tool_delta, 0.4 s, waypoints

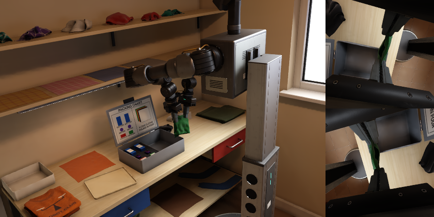R 89 754 1778, -16 98 -15, -67 0 74, 3. L 25 753 1721, 14 98 13, 67 0 -74, 4. Base. Camera 1746, -3 36 93, 100 7 0

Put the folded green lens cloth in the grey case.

R594505532500500499503 L401496492501499499502 B500500500
